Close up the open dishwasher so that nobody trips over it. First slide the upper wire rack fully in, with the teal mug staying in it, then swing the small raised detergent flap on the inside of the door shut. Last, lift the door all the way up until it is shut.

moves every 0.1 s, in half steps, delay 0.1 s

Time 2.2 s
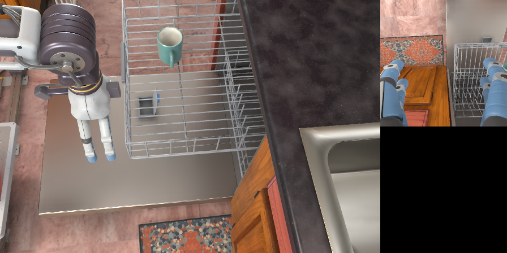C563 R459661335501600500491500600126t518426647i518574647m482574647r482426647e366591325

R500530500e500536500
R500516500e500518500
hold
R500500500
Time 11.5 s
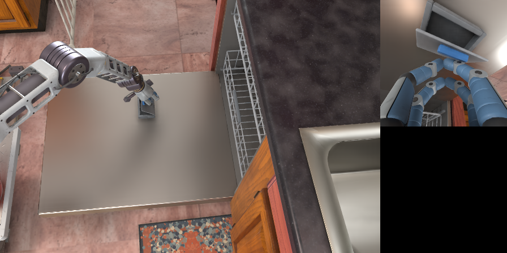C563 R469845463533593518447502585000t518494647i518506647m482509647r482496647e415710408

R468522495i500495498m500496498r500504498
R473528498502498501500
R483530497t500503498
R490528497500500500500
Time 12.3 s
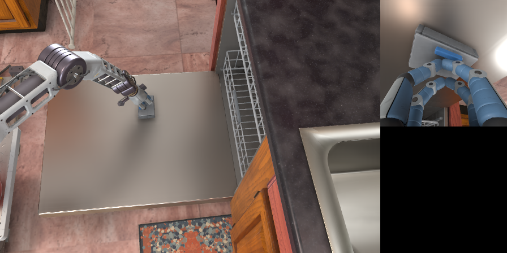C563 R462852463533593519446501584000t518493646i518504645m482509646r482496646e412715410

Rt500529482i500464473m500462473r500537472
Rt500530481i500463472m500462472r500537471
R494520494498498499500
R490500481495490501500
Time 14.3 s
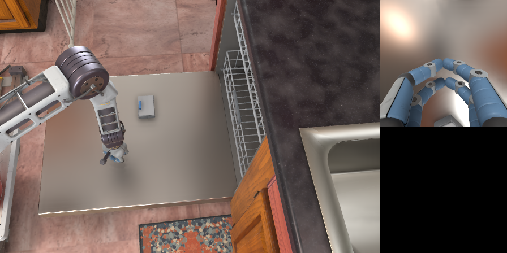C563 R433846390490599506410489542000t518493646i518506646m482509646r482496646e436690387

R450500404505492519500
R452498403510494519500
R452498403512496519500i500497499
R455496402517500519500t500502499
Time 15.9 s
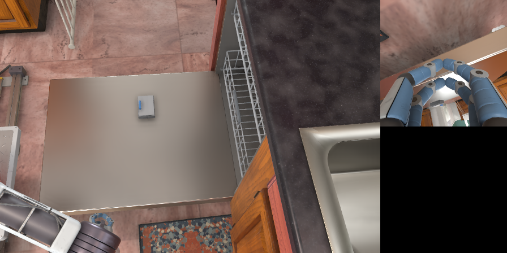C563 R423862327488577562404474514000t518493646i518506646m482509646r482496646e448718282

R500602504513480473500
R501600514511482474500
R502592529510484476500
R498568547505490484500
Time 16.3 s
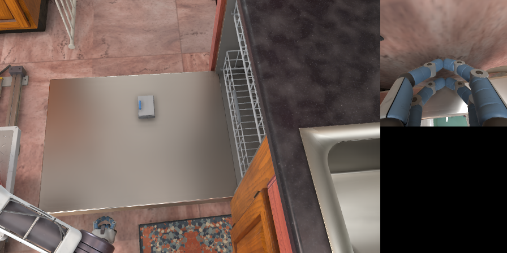C563 R424884330493572569400492497000t518493646i518506646m482509646r482496646e441743281

R495542557
R494526554499500497500
R495520544499500497500
R497510526
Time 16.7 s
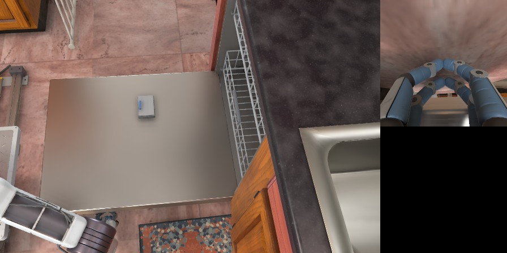C563 R423893341494572569400498494000t518493646i518506646m482509646r482496646e440754293

hold
hold
hold
R496470500504504505500r500504499
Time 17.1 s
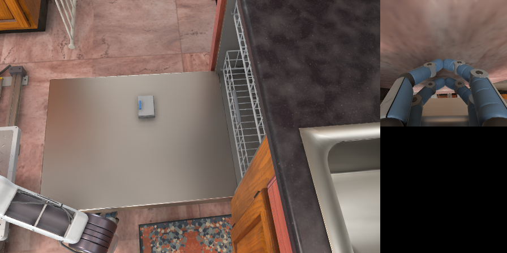C563 R423894343494572569400498494000t518493646i518506646m482509646r482496646e440756296

R494438499510508510500
R493408500516514516500
R493394500520518521500r500504498
R496386502522520522500
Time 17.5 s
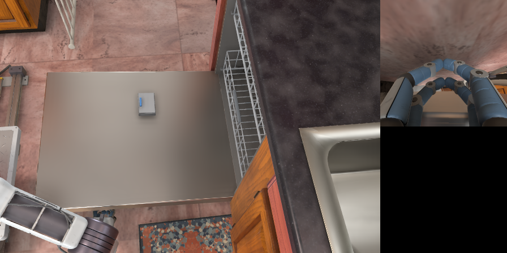C563 R422880343494564576400491500000t518493646i518506646m482508646r482495646e442749291

R501388503522518522500
R505388503523518520500
R510390503521520519500
R515390506519522518500r500504498
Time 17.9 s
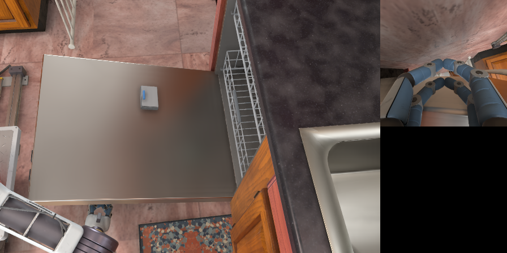C563 R422855344498550587404475512000t518493646i518506646m482507646r482495646e445734282

R519390507518522517500m500499499
R524392507519520516500r500504498
R530394508517520514500r500504498
R534396508514522515500
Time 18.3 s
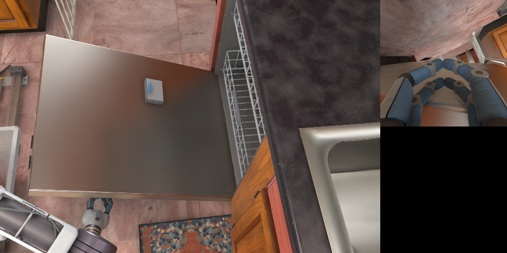C563 R427832346506538592410461522000t518493646i518506646m482507646r482495646e446719278

R539396509513522514500
R545400510512522511500
R550402513512524511500
R555404513511524513500
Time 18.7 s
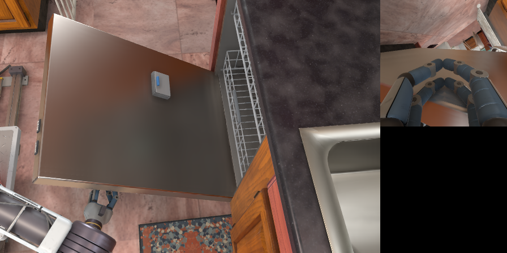C563 R437810348518529594419450531000t518493646i518506646m482507646r482495646e448703278

R560406512509524512500
R565410512507524511500
R567412511508524509500m500498499
R571416513508522509500
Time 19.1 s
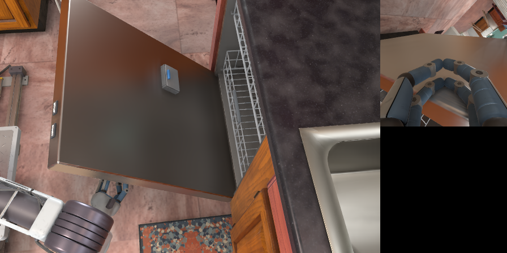C563 R450790351532525592431440540000t518493646i518506646m482508646r482494646e449684285

R575420514507522508500
R580424514507524508500
R584426514507524508500
R587430513504522509500
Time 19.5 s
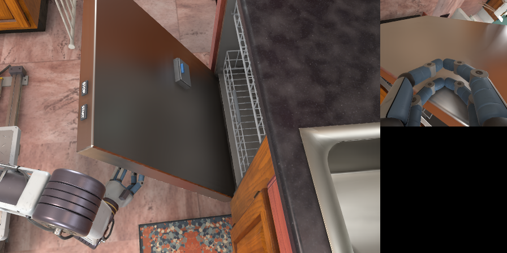C563 R467772353545523586444432547000t518493646i518506646m482508646r482495646e448666296

R589436514502522508500
R592440516502522508500
R593444515504522509500
R593450515502520508500
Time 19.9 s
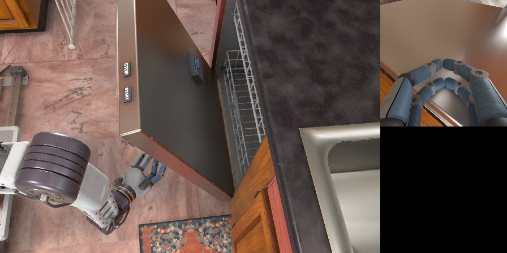C563 R486759356557525579457428554000t518493646i518506646m482508646r482495645e443651308

R590456515500518507500m500497499r500504499
R586462515500518507500
R583468513500518507500
R576474512501516505500
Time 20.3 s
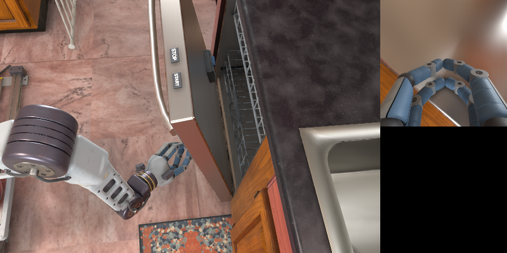C563 R506749359565527571469424558000t518493646i518506646m482508646r482495645e439642317

R572478512500514504500
R567482511499512506500
R563484511499510506500
R555488509500510504500
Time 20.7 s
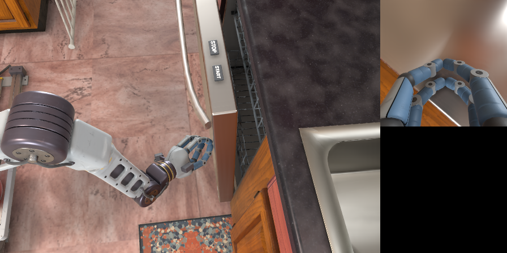C563 R521745361571530564478423560000t518493646i518506646m482509646r482496646e437640322

R551492509498510503500
R547494507498508503500
R543494506500508504500r500503499
R536498505500506504500
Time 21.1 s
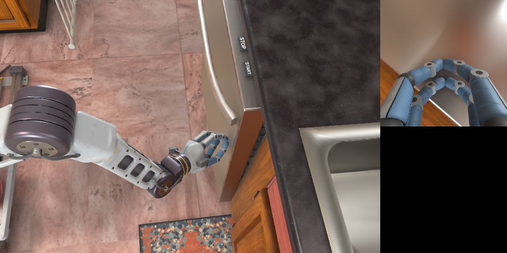C563 R532742363574532559485423562000t518493646i518506646m482509646r482496646e438641325

R532498505499506502500
R520498502499504502500
Rm500497499
hold
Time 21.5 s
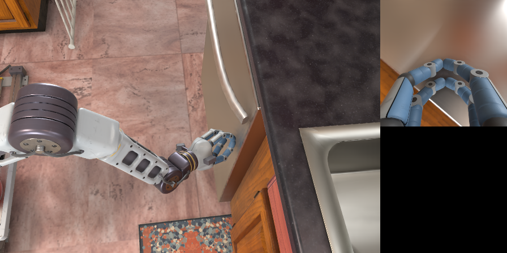C563 R536742363575534556488423562000t518493646i518506646m482509645r482496645e438642327

hold
R488492493499500502500r500502499
R465486484500502504500
R438482476499504509500
R424478472499504509500t500501499i500498499m500498499r500502499
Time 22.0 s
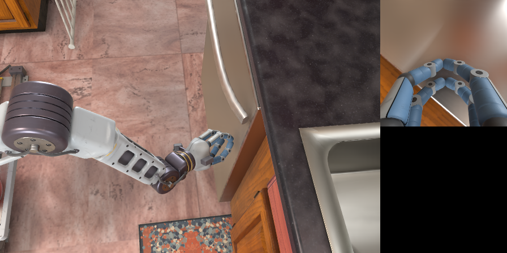C563 R533740362575535555490423562000t518493646i518506646m482509646r482496645e436638326

R419472469499504509500t500485504i500515505m500514504r500486505
R420472467501504510500t500454507i500547508m500543507r500454508
R422468467499506509500t500439502i500565502m500558502r500433502
R428470470500506507500t500452496i500554495m500552496r500445496
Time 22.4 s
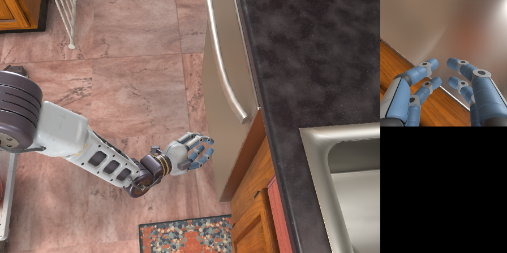C563 R516735355575540553498422563033t518474652i518523652m482524651r482480651e425626323

R442474476500504504500t500472493i500529492m500530494
R462482482501502503500t500489496i500510495m500512496r500490495
R480490491t500496498i500502498
R495498497t500501499i500502498
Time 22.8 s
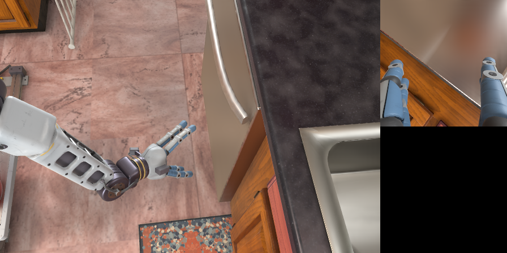C563 R503729350575543550503422563126t518423647i518573649m482574648r482426648e415618321

Ri500503497
Rt500502500
hold
Ri500502498m500499500r500501500
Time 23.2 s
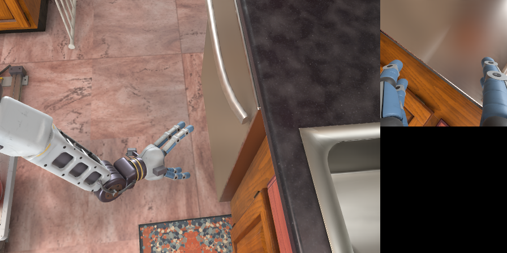C563 R503729349575543550503422562126t518425646i518572649m482575647r482425646e415617320

R501500498t500501500
hold
hold
hold
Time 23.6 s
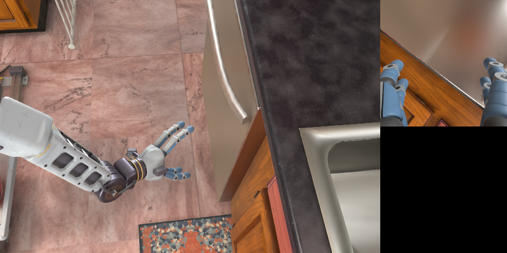C563 R503729349575543550503422562126t518426646i518574647m482574647r482426647e415617320

hold
hold
hold
hold
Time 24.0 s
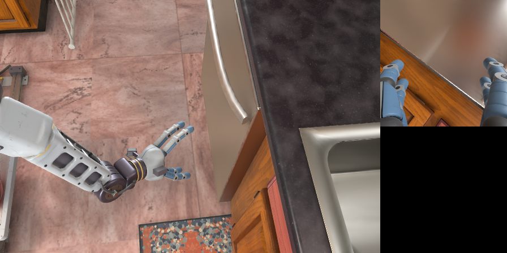C563 R503729349575543550503422562126t518426646i518574647m482574647r482426647e415617320

hold
hold
hold
hold
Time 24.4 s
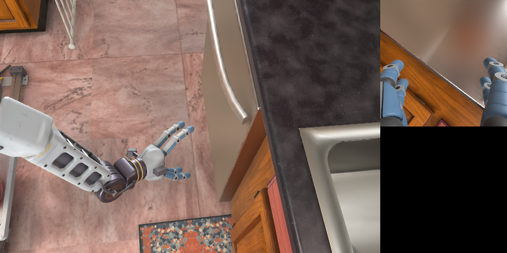C563 R503729349575543550503422562126t518426646i518574647m482574647r482426647e415617320

done
